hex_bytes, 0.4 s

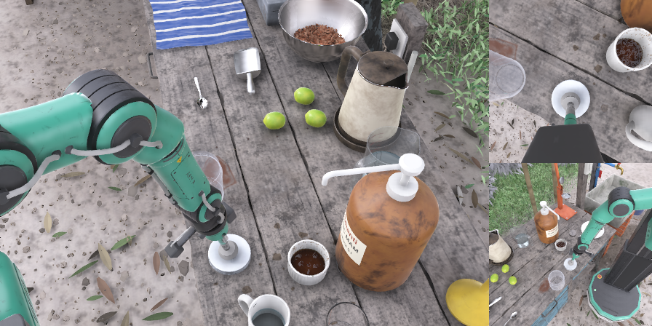R -36 1011 553, 17 97 17, 71 0 -70, 40. Camera 1039, 0 79 62, 100 0 0

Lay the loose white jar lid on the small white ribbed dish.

8008048D0800800800000
